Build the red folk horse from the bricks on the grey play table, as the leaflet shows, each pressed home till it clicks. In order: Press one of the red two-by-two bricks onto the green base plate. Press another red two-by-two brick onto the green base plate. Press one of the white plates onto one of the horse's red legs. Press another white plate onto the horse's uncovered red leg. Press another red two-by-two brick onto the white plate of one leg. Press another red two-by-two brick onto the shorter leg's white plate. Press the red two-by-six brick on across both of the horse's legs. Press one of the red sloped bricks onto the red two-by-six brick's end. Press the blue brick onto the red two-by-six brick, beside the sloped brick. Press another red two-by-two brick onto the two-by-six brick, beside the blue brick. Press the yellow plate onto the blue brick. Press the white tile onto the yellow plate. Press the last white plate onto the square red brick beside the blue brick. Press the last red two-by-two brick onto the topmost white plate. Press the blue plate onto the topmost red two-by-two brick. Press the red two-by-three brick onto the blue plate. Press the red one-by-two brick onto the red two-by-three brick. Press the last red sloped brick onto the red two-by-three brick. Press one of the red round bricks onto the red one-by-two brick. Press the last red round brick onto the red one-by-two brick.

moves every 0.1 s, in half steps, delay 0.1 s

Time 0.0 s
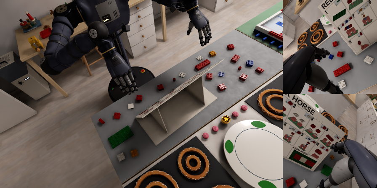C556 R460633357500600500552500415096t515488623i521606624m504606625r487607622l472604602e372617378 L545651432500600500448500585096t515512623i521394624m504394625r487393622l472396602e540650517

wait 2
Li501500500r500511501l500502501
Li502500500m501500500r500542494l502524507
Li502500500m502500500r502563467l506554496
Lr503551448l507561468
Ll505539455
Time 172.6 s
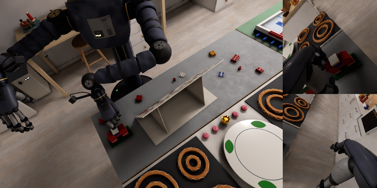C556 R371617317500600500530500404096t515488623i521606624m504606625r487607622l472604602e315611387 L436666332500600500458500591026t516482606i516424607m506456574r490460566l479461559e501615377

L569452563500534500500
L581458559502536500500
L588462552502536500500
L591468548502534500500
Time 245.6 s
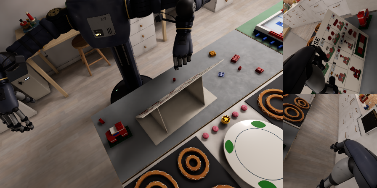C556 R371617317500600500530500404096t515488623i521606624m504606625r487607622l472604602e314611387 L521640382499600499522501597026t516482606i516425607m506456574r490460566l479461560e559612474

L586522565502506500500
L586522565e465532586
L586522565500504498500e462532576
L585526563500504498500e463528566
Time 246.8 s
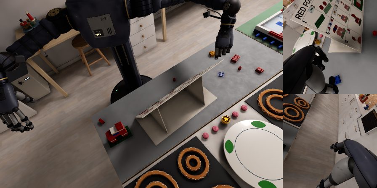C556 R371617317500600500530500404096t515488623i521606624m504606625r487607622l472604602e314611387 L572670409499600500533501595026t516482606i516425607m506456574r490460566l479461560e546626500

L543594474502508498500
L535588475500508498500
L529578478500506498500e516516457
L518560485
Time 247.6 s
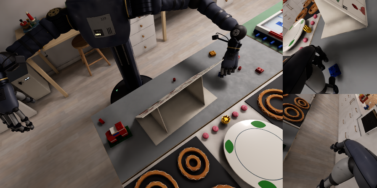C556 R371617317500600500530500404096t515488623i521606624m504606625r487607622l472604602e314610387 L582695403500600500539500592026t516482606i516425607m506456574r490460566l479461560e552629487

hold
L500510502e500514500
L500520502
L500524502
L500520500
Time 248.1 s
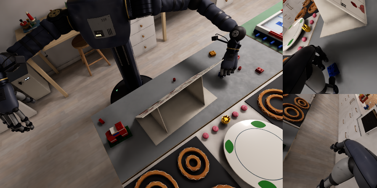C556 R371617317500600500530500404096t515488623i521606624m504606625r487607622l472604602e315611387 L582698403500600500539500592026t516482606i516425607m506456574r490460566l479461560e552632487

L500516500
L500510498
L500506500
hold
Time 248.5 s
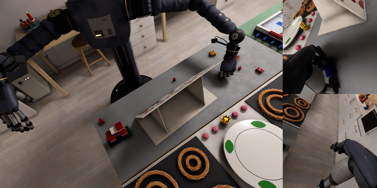C556 R371617317500600500530500404096t515488623i521606624m504606625r487607622l472604602e315611387 L582701403500600500539500592026t516482606i516425607m506456574r490460566l479461560e552632486

hold
hold
Lt501495500i501505500
hold
hold
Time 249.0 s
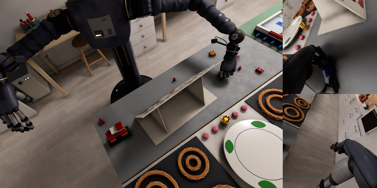C556 R371617317500600500530500404096t515488623i521606624m504606625r487607622l472604602e315611387 L582701403500600500539500592020t517478607i517429607m506456574r490460566l479461560e552632487

Li500505501
hold
Lt500503500i501505500
Li500501500
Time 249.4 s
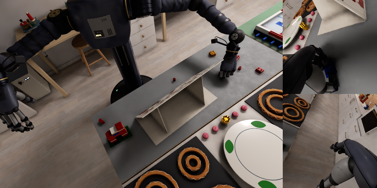C556 R371617317500600500530500404096t515488623i521606624m504606625r487607622l472604602e315611387 L582701403500600500539500592018t517478607i518434608m506456574r490460566l479461560e552632487

Lt500498499i500502498m500500499r500500499l500500499
Lt500495499i500504498m500500497r500500497l500500497
hold
Lt500496499m500500497r500500497l501500497
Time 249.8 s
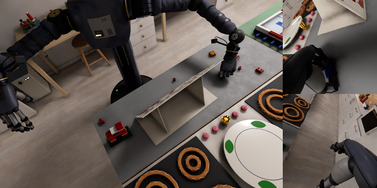C556 R371617317500600500530500404096t515488623i521606624m504606625r487607622l472604602e315611387 L582701403500600500539500592016t517476606i517434607m506456572r490460564l479461557e552632487

Lt500497499m500500497r500500497l501499498
Lm500500497r500500497l501499498
Lm500500497r500500497l500500498
hold
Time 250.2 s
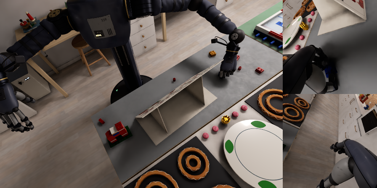C556 R371617317500600500530500404096t515488623i521606624m504606625r487607622l472604602e315611387 L582701403500600500539500592016t517475607i517433608m506456568r490460560l479460554e552632487

Lm500500497r500499498l500500498
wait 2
L500500500m500499498r499499498l500499499
L500496500
L500492500
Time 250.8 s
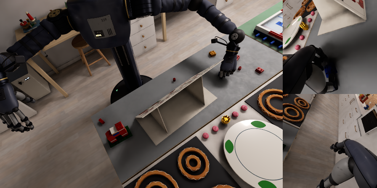C556 R371617317500600500530500404096t515488623i521606624m504606625r487607622l472604602e315611387 L582701403500600500539500592016t517475607i517433608m506455564r490458558l479459552e552632487

L500480500
L498464500
L494440503500498500500
L487416506
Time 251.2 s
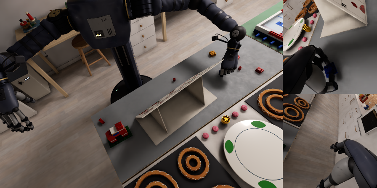C556 R371617317500600500530500404096t515488623i521606624m504606625r487607622l472604602e315611387 L582693403501600500538500592016t517475607i517433608m506455564r490458557l478459552e551630489

L477402509500496502500
L467398513500496502500e486490532
L460400516500496500500e484496532
L456402516500494500500e486494528
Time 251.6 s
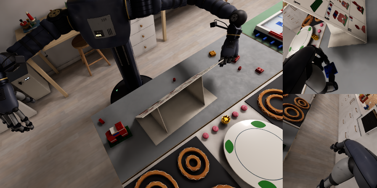C556 R371617317500600500530500404096t515488623i521606624m504606625r487607622l472604602e315611387 L575671406500600500535500594016t517475607i517433608m506455564r490458557l478459552e548627496

L449406511500494502500
L440412502500496502500
L430422490500494500500
L422432477500494500500e507492491
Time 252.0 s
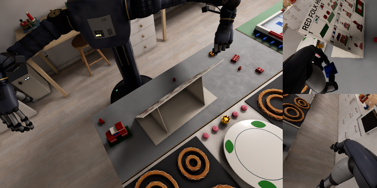C556 R371617317500600500530500404096t515488623i521606624m504606625r487607622l472604602e315611387 L560650406501600499530500595016t517475607i517433608m506455564r490458557l478459552e547624500

L416444465500494502500
L415456455500492502500
L412466450500492502500
L409472444500492502500e531478445
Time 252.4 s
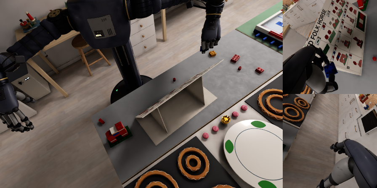C556 R371617317500600500530500404096t515488623i521606624m504606625r487607622l472604602e315611387 L543641397500600500526500597016t517475607i517433608m506455564r490458557l478459552e551620494

L409476442500490502500e533480433
L413480439500488500500
L413482439500488500500
L411484440498488500500
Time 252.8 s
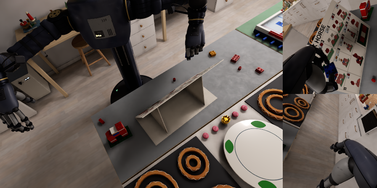C556 R371617317500600500530500404096t515488623i521606624m504606625r487607622l472604602e315611387 L524637384501600500518499598016t517475607i517433608m506455564r490458557l478459552e558614477

L411484440498488502500
L411482438500486502500
L411482438500486500500
L411484440500486500500e488456372
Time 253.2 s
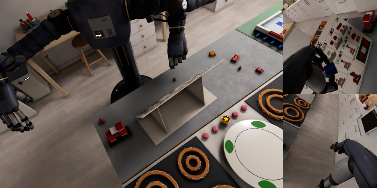C556 R371617317500600500530500404096t515488623i521606624m504606625r487607622l472604602e315611387 L501633369500600500507500600016t517475607i517433608m506455564r490458557l478459552e561606450

L413486439498484500500
L413486439498482500500
L411496440500484500500
L410502436500484500500
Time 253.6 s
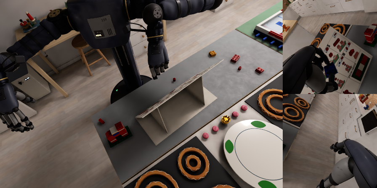C556 R371617317500600500530500404096t515488623i521606624m504606625r487607622l472604602e315611387 L482631355501600500495500600016t517475607i517433608m506455564r490458557l478459552e553597422

L412512435500482500500
L415522439498482500500e426482401
L419534441498482500500e421488412
L423544442498480500500
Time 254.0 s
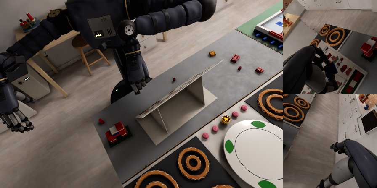C556 R371617317500600500530500404096t515488623i521606624m504606625r487607622l472604602e315611387 L464637342501600500480500598016t517475607i517433608m506455564r490458557l478459552e536593400

L430558443498480500500
L436568446498482500500
L442576449500480500500
L445578453500480500500e423536452
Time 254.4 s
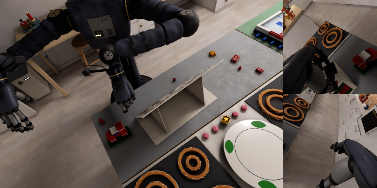C556 R371617317500600500530500404096t515488623i521606624m504606625r487607622l472604602e315611387 L451650331500600501468500595016t517475607i517433608m506455564r490458557l478459552e519599385

L450578457498480500500e428534462
L454572462498482500500
L466558472498486500500
L482542484498492500500
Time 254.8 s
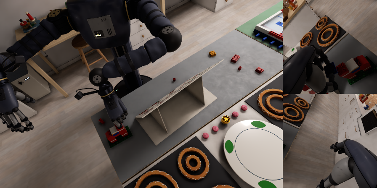C556 R371617317500600500530500404096t515488623i521606624m504606625r487607622l472604602e315611387 L441665323501600500455500589016t517475607i517433608m506455564r490458557l478459552e504606378

L493524493
L498512498500498502500t498498498
L500504500
L500502500
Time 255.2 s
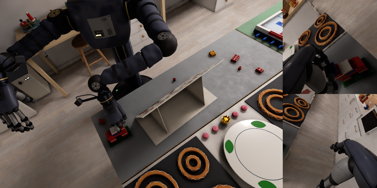C556 R371617317500600500530500404096t515488623i521606624m504606625r487607622l472604602e315611387 L440669322500600500453500589016t516475606i517433608m506455564r490458557l478459552e502609377

L500502500
hold
hold
hold
L502502502493500509500
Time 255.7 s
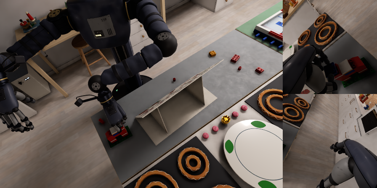C556 R371617317500600500530500404096t515488623i521606624m504606625r487607622l472604602e315611387 L440669322500600500454500589016t516475606i517433608m506455564r490458557l478459552e502609377

L502504502488498518500
L502504502487496520500
L502502502487496520500
L500504502492498513500
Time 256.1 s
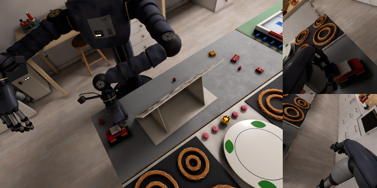C556 R371617317500600500530500404096t515488623i521606624m504606625r487607622l472604602e315611387 L440670322486599490452502587016t516475606i517433608m506455564r490458557l478459552e509612380

L498504500497500505500e504498501
L498504500
L498506500
L500508500
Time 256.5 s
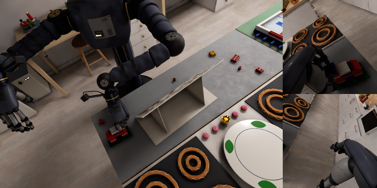C556 R371617317500600500530500404096t515488623i521606624m504606625r487607622l472604602e315611387 L440671322484598489452502587016t516475606i517433608m506455564r490458557l478459552e509612380

L502508500
L502508500t500499499i501505498
hold
hold
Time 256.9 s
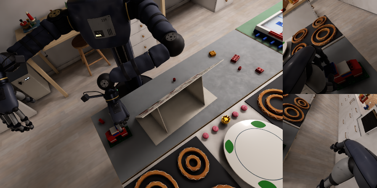C556 R371617317500600500530500404096t515488623i521606624m504606625r487607622l472604602e315611387 L440671322484598489452502587016t516475606i517433608m506455564r490458557l478459552e509613380

hold
L500504500t500499500i500503500
L500502500t499500500i500500501
L500500500t500502500i500498500
Lt500503500i500497499
L500498500t499505500i499495500
L500494502t499506500i499492500m500501503r500500502l500500502
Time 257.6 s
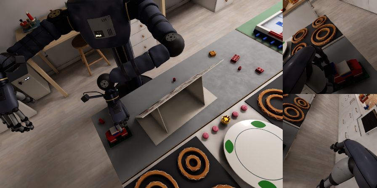C556 R371617317500600500530500404096t515488623i521606624m504606625r487607622l472604602e315611387 L440671322484598489452502587022t515479606i517429607m506455564r490458557l478459552e509613380

L499486504500500498500t500504500m500500506
L497480506501500496500m500500506r500501506l500502505
L488482516507500491500m500500506
L483490525512500484500m500501505r500500503l500500503
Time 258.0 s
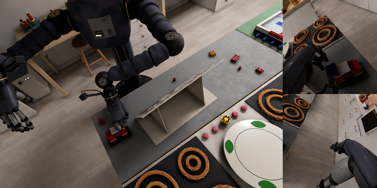C556 R371617317500600500530500404096t515488623i521606624m504606625r487607622l472604602e315611387 L439668323488599491452502587027t516482606i516423608m506456571r490459563l478461557e508611379

L482500527513500480500r500500502l501500502
L483506523514500482500r500500502l501500502
L490518514509500489500
L499530504503500495500
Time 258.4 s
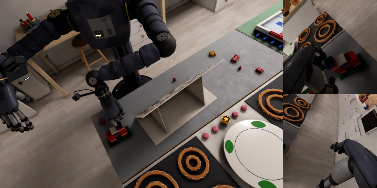C556 R371617317500600500530500404096t515488623i521606624m504606625r487607622l472604602e315611387 L436669328500600500452500588027t516482606i516423607m506457574r490459565l479461559e500610377

L502532500502500500500r500501501e494514499
L502530500504500501500e500506500
L500530502e500508500
L498522500i499499503
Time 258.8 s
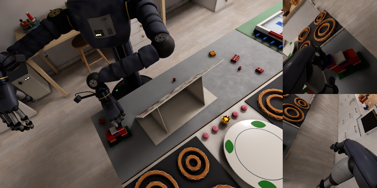C556 R371617318500600500530500404096t515488623i521606624m504606625r487607622l472604602e315612387 L436672328500600499451501587027t516482606i517424604m506457574r490460566l479461559e499610377

L498502500504500501500i499499504
L498480500i499499505
L500462500502500500500i499499504
L500454502i500500501
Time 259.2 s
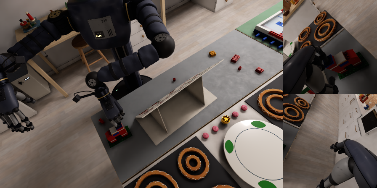C556 R371617317500600500530500404096t515488623i521606624m504606625r487607622l472604602e315612387 L436667328500600500451500587027t516482606i516423610m506457574r490460566l479461559e500608377

L500468502i500500498
Li500501498
hold
hold
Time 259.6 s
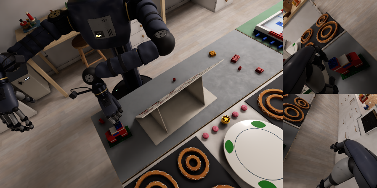C556 R371617317500600500530500404096t515488623i521606624m504606625r487607622l472604602e315612387 L436664328500600500451500587027t516482606i516424608m506457574r490460566l479461559e500607377

hold
Lt501502504i500497505m500500504
Lt504509512i501488514m499495522
Lt500519517i503478516m499473543
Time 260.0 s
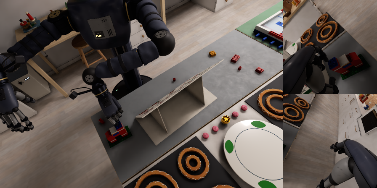C556 R371617317500600500530500404096t515488623i521606624m504606625r487607622l472604602e315612387 L436664328500600500451500587032t517485611i516419615m506457581r490460566l479461559e500607377

Lt498524513i505476510m500448545
Lt498520505i505487503m501445527
Lt499511500i505494500m501463508
Lt499505499m501483500
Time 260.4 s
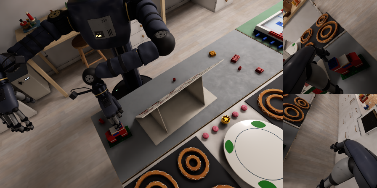C556 R371617317500600500530500404096t515488623i521606624m504606625r487607622l472604602e315612387 L436664328500600500451500587096t516510624i522396625m506400626r490460566l479461559e500607377

hold
L500496502t499495501i501507501m500504500
L507480505t500486501i500515501m500511499
L518460512500502500500t500484501i500514501m500511500
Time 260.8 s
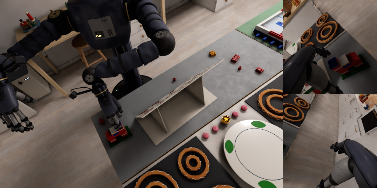C556 R371617317500600500530500404096t515488623i521606624m504606625r487607622l472604602e315612387 L437661329500600500451500587083t515502625i524406626m506403625r490460566l479461559e501606377

L536444527t500488500i500511500m500512500e545466516
L554434543500504500500t500489500i500511500m500512500e562458526
L565430549t500494500i500509500m500512500
L570432551502504500500t500494500i500504500m500505500
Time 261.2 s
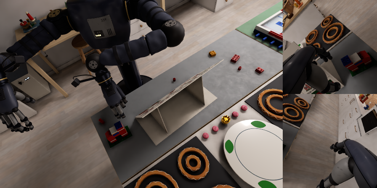C556 R371617317500600500530500404096t515488623i521606624m504606625r487607622l472604602e315611387 L447649337500600499453501588059t515491624i524418626m506415625r490460566l479461559e513598382

L572434551t500501500
L572434551t500495500i500502500m500501500r500500499l500500499
L575438548500502500500t500498500i500501500m500503500r501500500l500500501e575472560
L581442545t500497500i500502500m500502500l501500500
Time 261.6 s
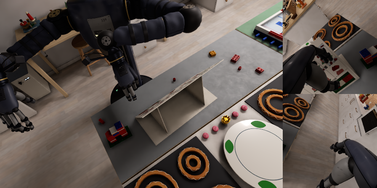C556 R371617317500600500530500404096t515488623i521606624m504606625r487607622l472604602e315611387 L465633349500600499455501589053t515487624i524419626m506419625r490460566l479461559e529592394

L589448542t500493499i500504499m500505499r500499498l500500498
L594456537502498500500t500499500i500500499m500501500r499500500l501500500
L597462531t500501500i500499500l500500501
L601468526502498500500
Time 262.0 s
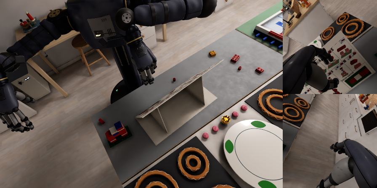C556 R371617317500600500530500404096t515488623i521606624m504606625r487607622l472604602e315611387 L483625356499600500455500589049t515485624i524421625m506421625r490460565l479461559e545592411

L604476520502496498500m500499500r500500501
L605480516500494498500e546518584
L607486511500494500500e538522582
L608492509500494500500e531526578
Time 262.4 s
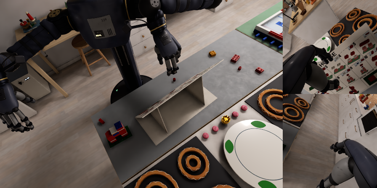C556 R371617317500600500530500404096t515488623i521606624m504606625r487607622l472604602e315611387 L509620360500600500451500587052t515486624i524420625m506420625r490460566l479461560e555597429

L608496507500492500500e524526571
L608496505500492500500e519526566
L608498507500492498500e512520559
L609502511500492498500
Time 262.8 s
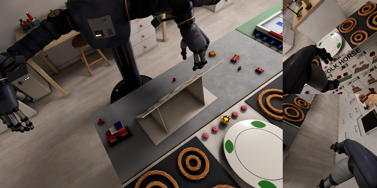C556 R371617317500600500530500404096t515488623i521606624m504606625r487607622l472604602e315611387 L530619361500600500446500584052t515486624i524420625m506420625r490460566l479461560e560602444

L607510515500492500500
L604518524500490500500
L599526533500490498500
L594534539500490498500
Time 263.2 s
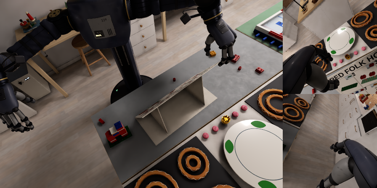C556 R371617317500600500530500404096t515488623i521606624m504606625r487607622l472604602e315611387 L553623366500600500441500581052t515486624i524420625m506420625r490460566l479461560e561607457

L585542547500490500500
L580550553500492500500
L571556559500492498500
L561562562500492498500e482530577
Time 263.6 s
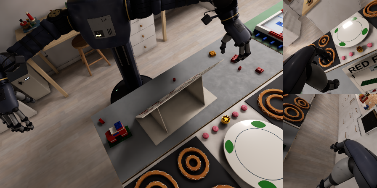C556 R371617317500600500530500404096t515488623i521606624m504606625r487607622l472604602e315611387 L571634378500600500436500577052t515486624i524420625m506420625r490460566l479461560e559612473

L553566565500492500500
L548568568500494500500
L546570570500494500500
L546570570500494500500
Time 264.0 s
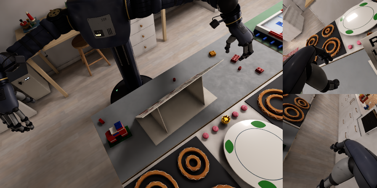C556 R371617317500600500530500404096t515488623i521606624m504606625r487607622l472604602e315611387 L582649393500600500432500573052t515486624i524420625m506420625r490460566l479461560e554618489

L548570568500494500500
L548570568e469522553
L546570568500496500500
L546570568
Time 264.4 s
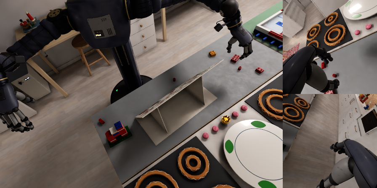C556 R371617317500600500530500404096t515488623i521606624m504606625r487607622l472604602e315611387 L593665408499600500429500571052t515486624i524420625m506420625r490460566l479461560e547622500

L546570568500498498500
L546568568500498498500e476520528
L543564563500496500500
L538558553
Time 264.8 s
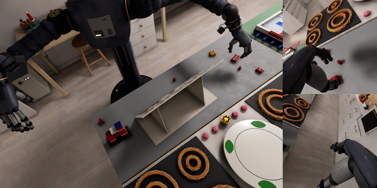C556 R371617317500600500530500404096t515488623i521606624m504606625r487607622l472604602e315611387 L603680422500600500428500569052t515486624i524420625m506420625r490460566l479461560e542625506

L526546539
L516534526
L508516511
hold
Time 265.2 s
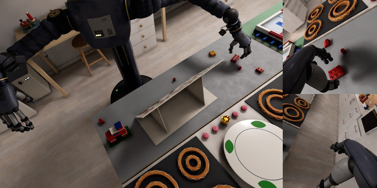C556 R371617317500600500530500404096t515488623i521606624m504606625r487607622l472604602e315611387 L607687429500600500428500569052t515486624i524420625m506420625r490460566l479461560e541626508

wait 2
L500500500
L500502500t500496500i500504500m500504500
L500514500t500495500i500505500m500505500
L500526500t500495500i500505500m500505500
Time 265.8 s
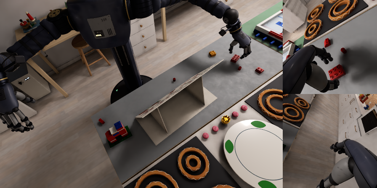C556 R371617317500600500530500404096t515488623i521606624m504606625r487607622l472604602e315611387 L607688428500600500428500569048t515485624i524422626m506422625r490460566l479461560e541627507

L500532500t500496500i500505500m500505500e499514496
L500532500t500496500i500505500m500505500e499514496
L500522500t500496500i500505500m500505500e499512496
L500510500t500496500i500505500m500505500e500506498
